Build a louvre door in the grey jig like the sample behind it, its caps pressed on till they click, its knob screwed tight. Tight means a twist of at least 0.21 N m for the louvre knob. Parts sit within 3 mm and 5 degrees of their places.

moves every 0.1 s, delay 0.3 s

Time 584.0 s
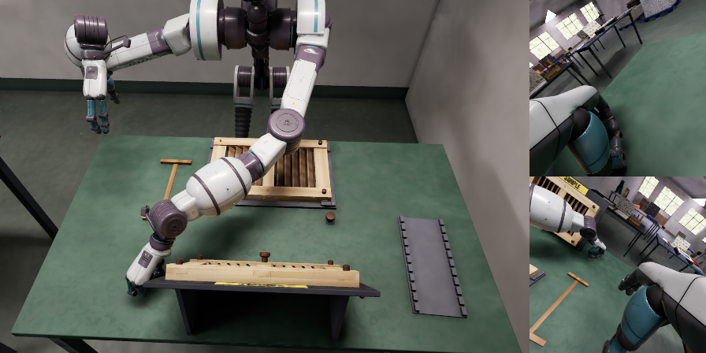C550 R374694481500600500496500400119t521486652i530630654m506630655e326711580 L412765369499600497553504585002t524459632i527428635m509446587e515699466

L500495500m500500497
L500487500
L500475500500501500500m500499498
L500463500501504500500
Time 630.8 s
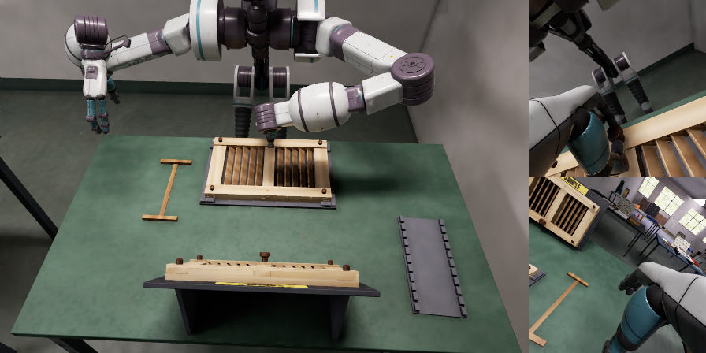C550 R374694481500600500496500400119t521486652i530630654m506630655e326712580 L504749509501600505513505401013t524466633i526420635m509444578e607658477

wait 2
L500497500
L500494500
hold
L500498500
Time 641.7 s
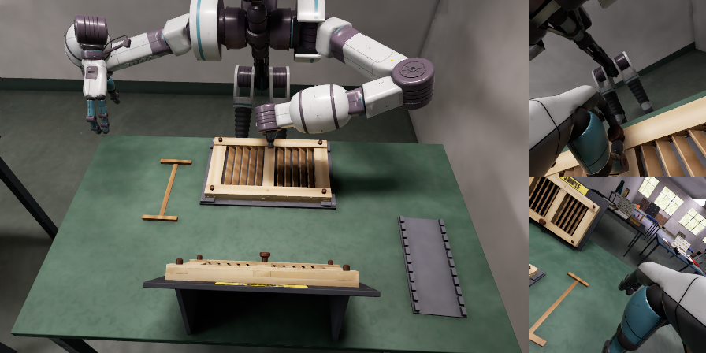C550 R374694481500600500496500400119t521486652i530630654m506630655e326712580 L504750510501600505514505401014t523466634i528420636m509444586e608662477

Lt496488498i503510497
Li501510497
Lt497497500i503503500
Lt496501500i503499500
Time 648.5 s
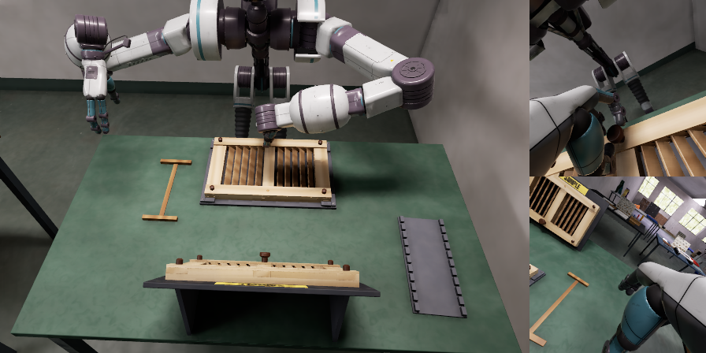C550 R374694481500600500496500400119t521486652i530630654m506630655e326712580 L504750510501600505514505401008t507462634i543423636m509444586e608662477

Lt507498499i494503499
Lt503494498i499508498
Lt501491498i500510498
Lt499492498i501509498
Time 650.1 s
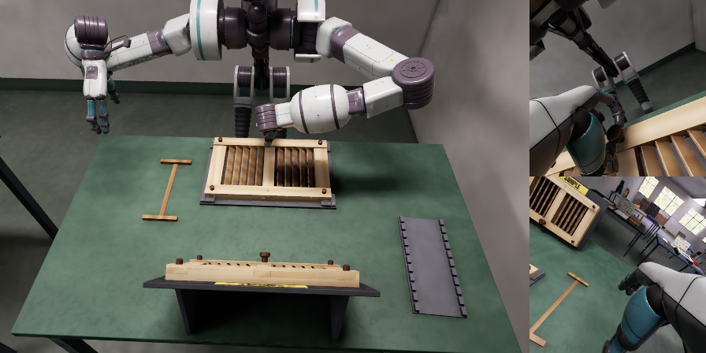C550 R374694481500600500496500400119t521486652i530630654m506630655e326712580 L504750510501600505514505401006t511461633i540425635m509444586e608662477

Lt509505500i492493500
Lt515506500i486493500
Lt515504500i487495500
Lt509500499i492501499
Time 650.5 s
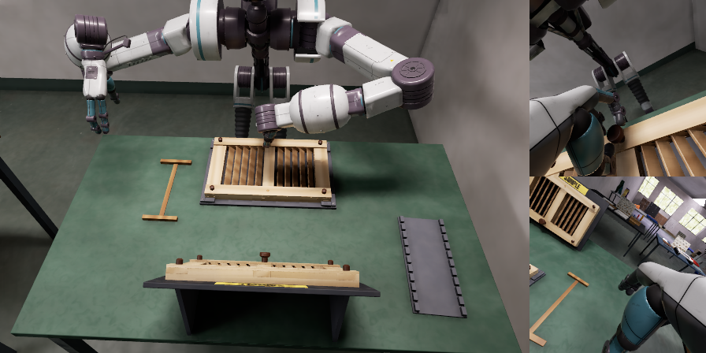C550 R374694481500600500496500400119t521486652i530630654m506630655e326712580 L504750510501600505514505401009t507463633i543422635m509444586e608662477

Lt504495499i497507499
Lt501492498i499510498
Lt499492498i500509498
Li502508497
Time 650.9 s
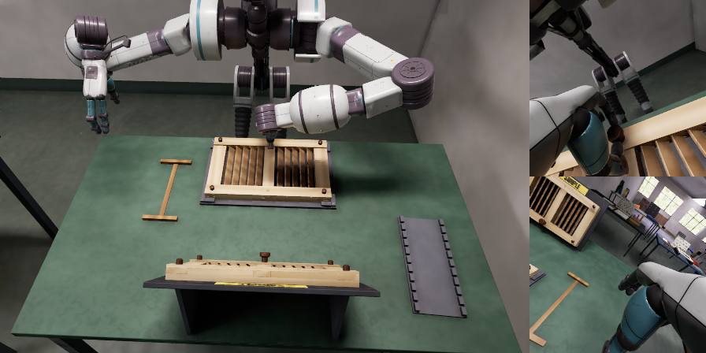C550 R374694481500600500496500400119t521486652i530630654m506630655e326712580 L504750510501600505514505401018t524468633i528415635m509444586e608662477

Lt498492498i504508497
Lt497492498i505508498
Lt495491498i505509497
Lt495490498i505509497
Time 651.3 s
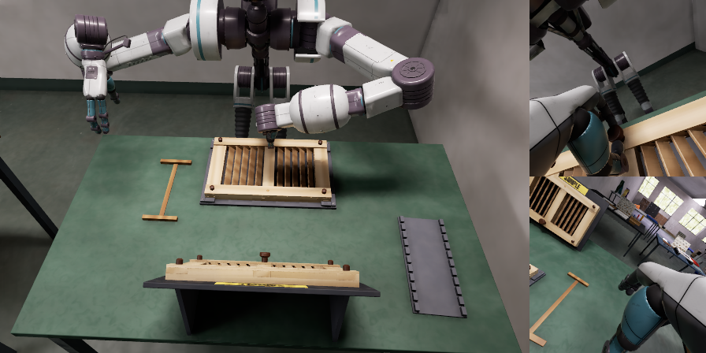C550 R374694481500600500496500400119t521486652i530630654m506630655e326712580 L504750510501600505514505401014t523466633i526420635m509444586e608662477

L500501500t495489498i504510497
Lt497489498i503510497
Lt498489498i501510497
Lt497498500i503502500
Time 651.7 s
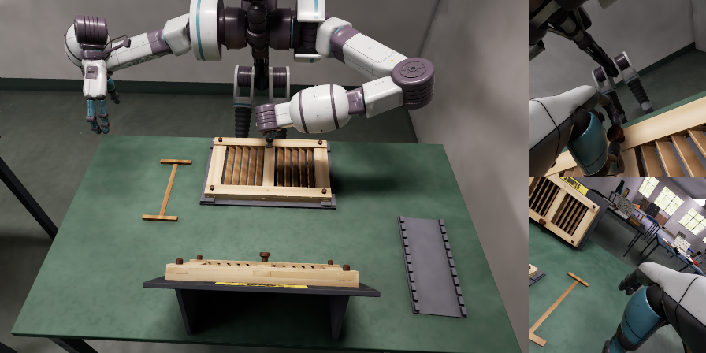C550 R374694481500600500496500400119t521486652i530630654m506630655e326712580 L504750510501600505514505401011t517464633i534421636m509444586e608662477

Lt496501500i502499500
Lt496503500i502497500
Lt499504500i500496500
Lt507505500i495494500
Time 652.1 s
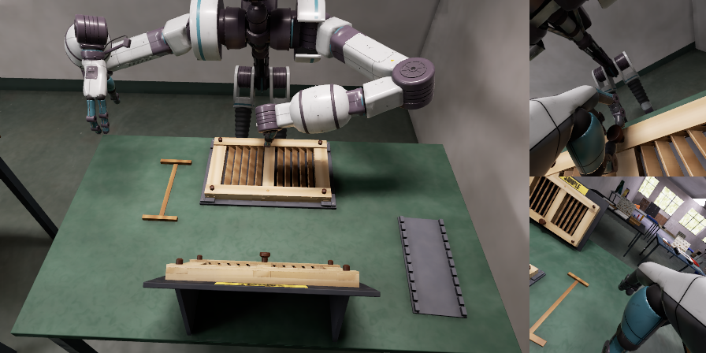C550 R374694481500600500496500400119t521486652i530630654m506630655e326712580 L504750510501600505514505401005t510460633i541426635m509444586e608662477

Lt513505500i488493500
Lt516504500i486494500
Lt511502500i490498500
Lt506497499i495504499
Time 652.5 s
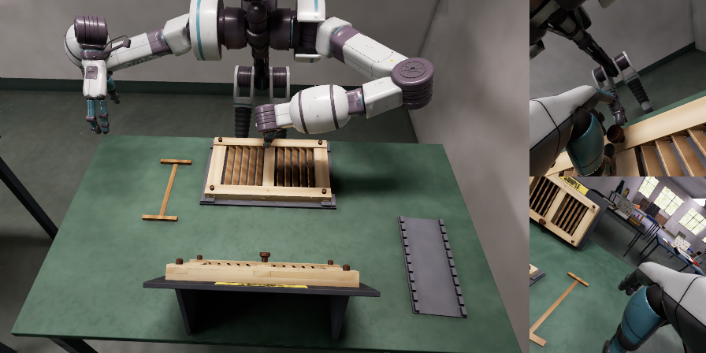C550 R374694481500600500496500400119t521486652i530630654m506630655e326712580 L504750510501600505514505401010t507463633i542422635m509444586e608662477

Lt502493498i499509498
Lt501491498i500510498
Lt499492498i501509498
Lt498492498i502508498
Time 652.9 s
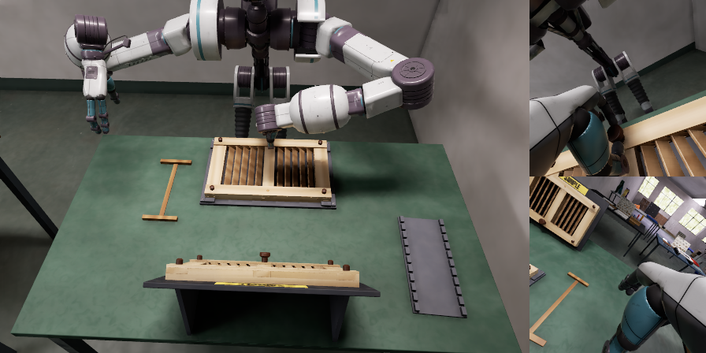C550 R374694481500600500496500400119t521486652i530630654m506630655e326712580 L504750510501600505514505401017t524468633i527417635m509444586e608662477

Lt497492498i504508497
Lt495491498i505509497
Lt495490498i506509497
Lt495489498i505510497
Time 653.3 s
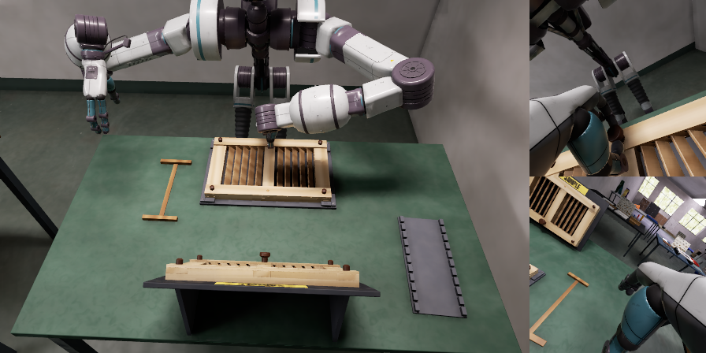C550 R374694481500600500496500400119t521486652i530630654m506630655e326712580 L504750510501600505514505401014t523466634i527420636m509444586e608662477

Lt496489498i503510497
Lt498489498i502510497
hold
Lt496499500i503501500
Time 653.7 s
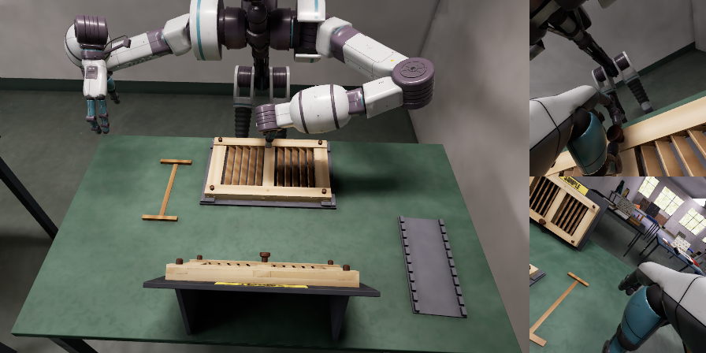C550 R374694481500600500496500400119t521486652i530630654m506630655e326712580 L504750510501600505514505401009t514463634i536422636m509444586e608662477

Lt496502500i503497500
Lt497504500
Lt503505500i497494500
Lt511506500i491493500
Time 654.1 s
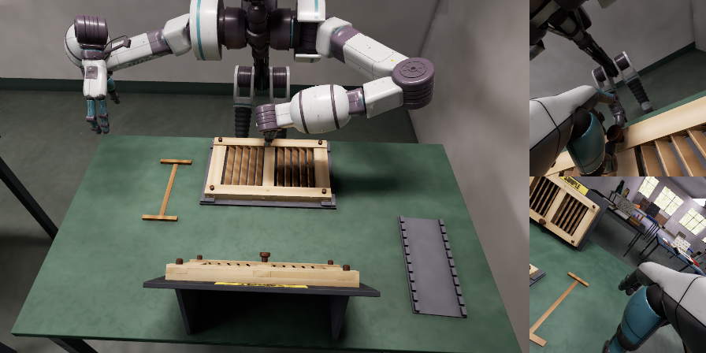C550 R374694481500600500496500400119t521486652i530630654m506630655e326712580 L504750510501600505514505401006t509460634i541425636m509444586e608662477

Lt516505500i486494500
Lt514503499i488497499
Lt508499499i493502499
Lt503494498i497507498
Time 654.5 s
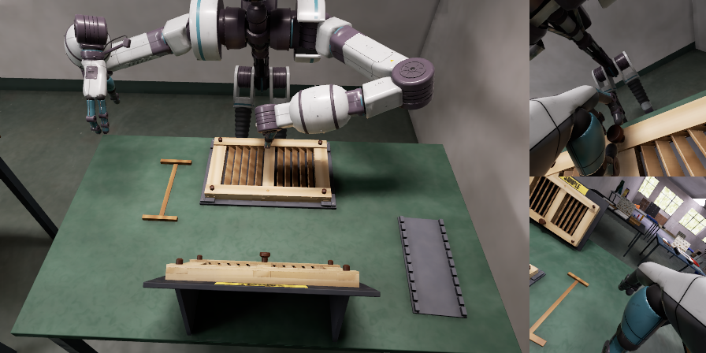C550 R374694481500600500496500400119t521486652i530630654m506630655e326712580 L504750510501600505514505401015t514466634i537418636m509444586e608662477

Lt501491498i500510498
Lt499492498i501509498
Lt498493498i502508498
Lt497492498i503508498
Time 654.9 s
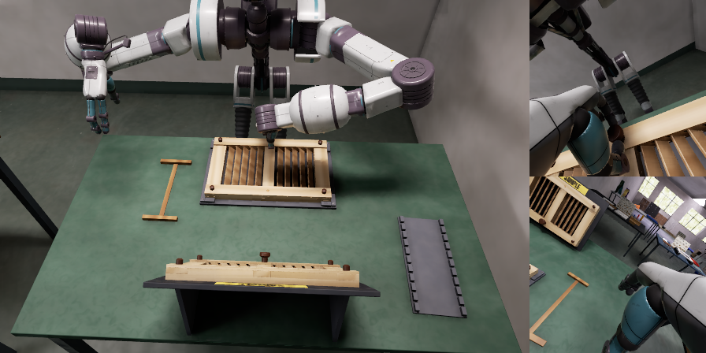C550 R374694481500600500496500400119t521486652i530630654m506630655e326712580 L504750510501600505514505401015t525466633i527419635m509444586e608662477

Lt496492498i504508498
Lt495491498i505509497
Lt495490498i505509497
Lt495489498i504510497
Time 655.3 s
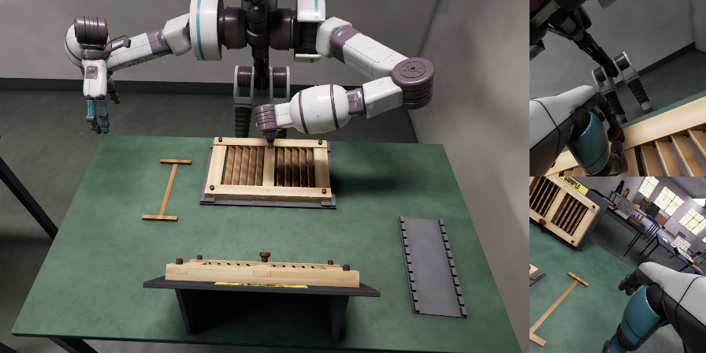C550 R374694481500600500496500400119t521486652i530630654m506630655e326712580 L504750510501600505514505401013t522466633i529420636m509444586e608662477

Lt497488498i503510497
Lt498489498
Lt497498500i503502500
Lt496501500i503498500
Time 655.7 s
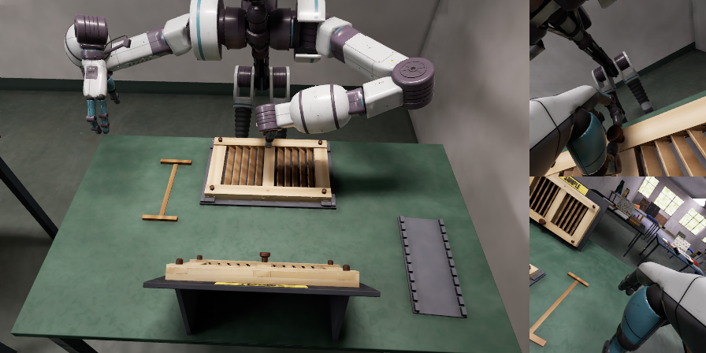C550 R374694481500600500496500400119t521486652i530630654m506630655e326712580 L504750510501600505514505401009t513463633i537423635m509444586e608662477

Lt496503500i502497500
Lt500504500i499495500
Lt507505500i493494500
Lt514505500i488493500
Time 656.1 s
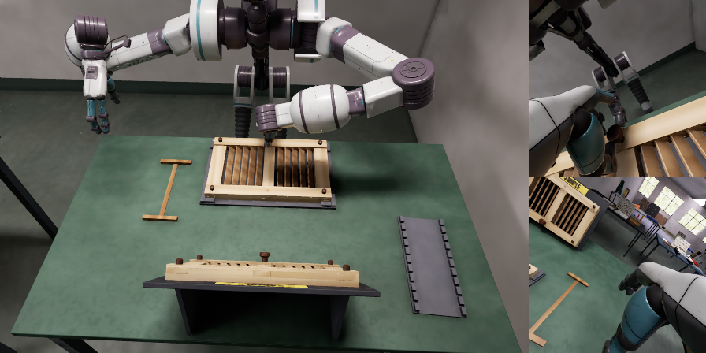C550 R374694481500600500496500400119t521486652i530630654m506630655e326712580 L504750510500600505514505401007t508461634i542424635m509444586e608662477

Lt515504500i486495500
Lt511501499i491500499
Lt505497499i496506499
Lt502492498i499510498
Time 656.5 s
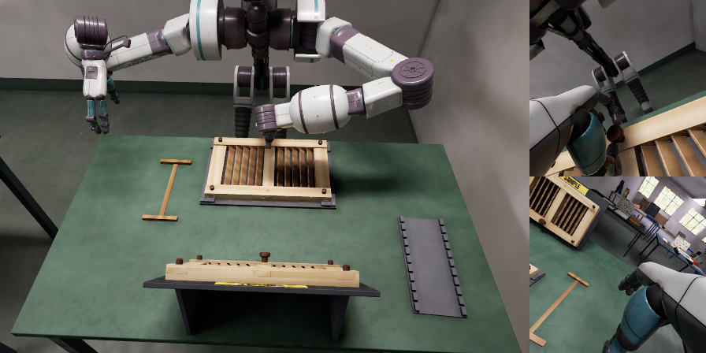C550 R374694481500600500496500400119t521486652i530630654m506630655e326712580 L504750510501600505514505401016t517467634i533417636m509444586e608662477

Lt499491498i500509498
Li502508498
Lt498492498
Lt497492498i504508498
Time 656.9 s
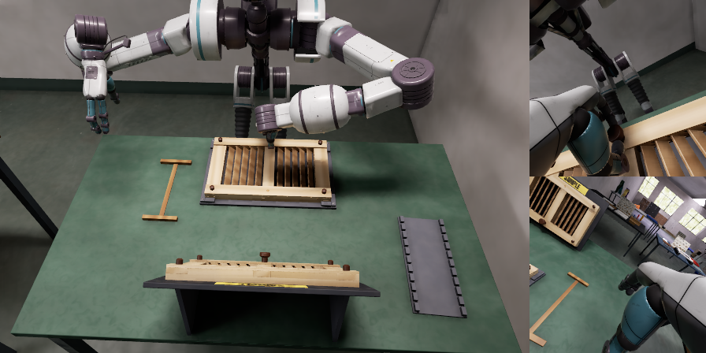C550 R374694481500600500496500400119t521486652i530630654m506630655e326712580 L504750510501600505514505401014t524466633i526420635m509444586e608662477

Lt496491497i505509497
Lt495490497i506509497
Lt495489498i505510497
Lt496489498i503510497
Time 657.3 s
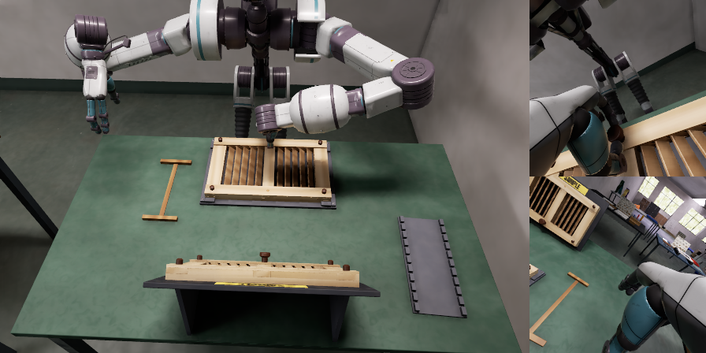C550 R374694481500600500496500400119t521486652i530630654m506630655e326712580 L504750510501600505514505401013t521465634i529420636m509444586e608662477

Lt498489498i501510497
Lt496497500i503503500
Lt496500500i503500500
Lt496502500i503497500
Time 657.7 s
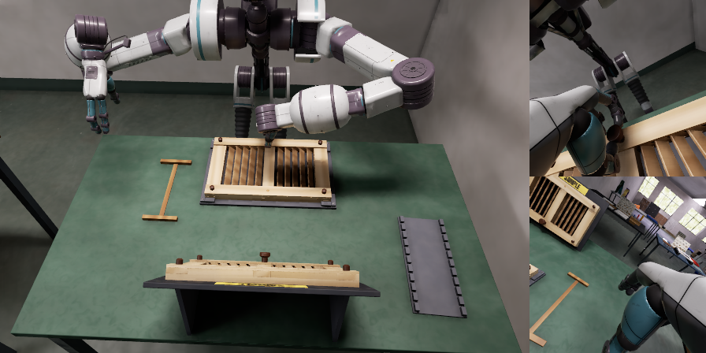C550 R374694481500600500496500400119t521486652i530630654m506630655e326712580 L504750510501600505514505401007t512462633i539424636m509444586e608662477

Lt498503500i501496500
Lt505505500i496494500
Lt512506500i489493500
Lt516505500i486494500
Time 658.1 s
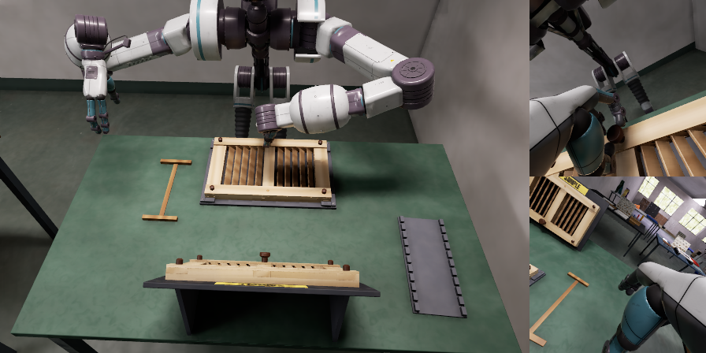C550 R374694481500600500496500400119t521486652i530630654m506630655e326712580 L504750510501600505514505401008t507462634i543423636m509444586e608662477

Lt513502499i489498499
Lt507498499i494503499
Lt502494498i498508498
Lt501491498i500510498
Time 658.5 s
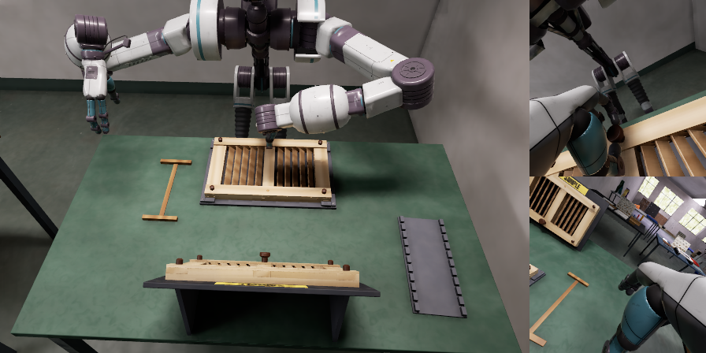C550 R374694481500600500496500400119t521486652i530630654m506630655e326712580 L504750510501600505514505401018t520468634i531416636m509444586e608662477

Lt499492498i501509498
Lt498492498i502508498
Lt497492498i504508498
Lt496491498i505508497
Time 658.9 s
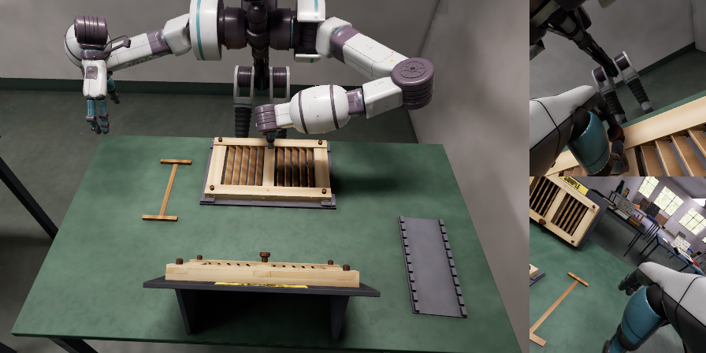C550 R374694481500600500496500400119t521486652i530630654m506630655e326712580 L504750510501600505514505401014t524466633i526420635m509444586e608662477

Lt495491498i505509497
Lt495490498i504510497
Lt496489498i504510497
Lt497489498i502510497
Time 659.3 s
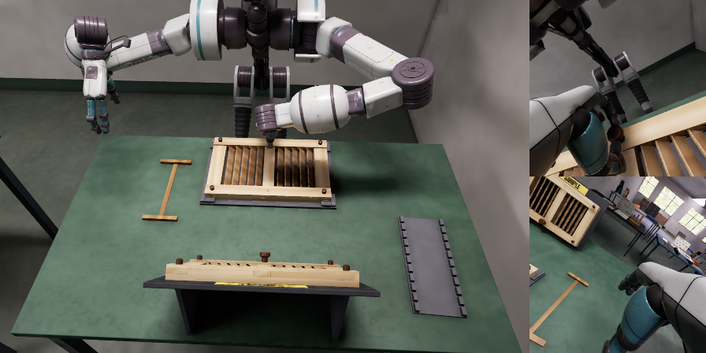C550 R374694481500600500496500400119t521486652i530630654m506630655e326712580 L504750510501600505514505401013t519465633i532420636m509444586e608662477

Lt499489498i501509497
Lt497499500i503501500
Lt496502500i503498500
Lt497503500i503496500
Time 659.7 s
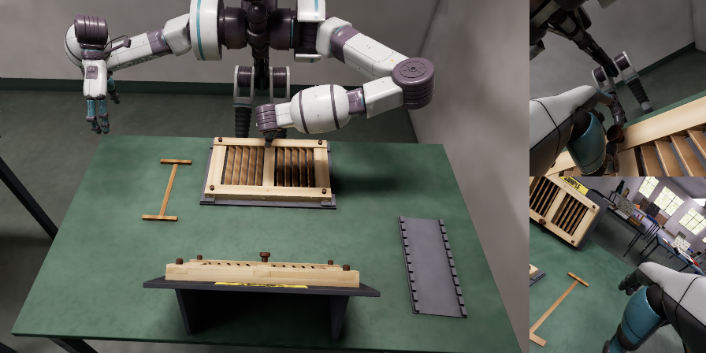C550 R374694481500600500496500400119t521486652i530630654m506630655e326712580 L504750510501600505514505401006t511461633i539425635m509444586e608662477

Lt501504500i498495500
Lt509505500i492493500
Lt515506500i486494500
Lt515504500i487496500
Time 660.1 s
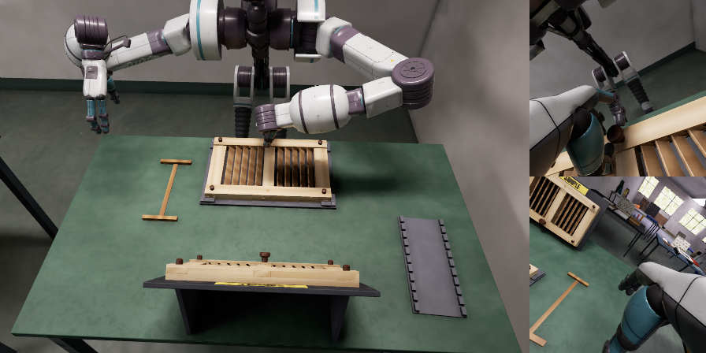C550 R374694481500600500496500400119t521486652i530630654m506630655e326712580 L504750510501600505514505401009t507462633i543423635m509444586e608662477

Lt509500499i492501499
Lt504495499i497506499
Lt501492498i499510498
Lt500492498i501509498
